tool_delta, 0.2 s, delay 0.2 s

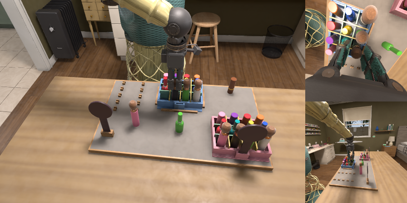R 59 540 615, 0 100 0, -14 0 -99, 40. Camera 679, -3 72 69, 100 5 0

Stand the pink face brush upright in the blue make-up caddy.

R499501478500500500500
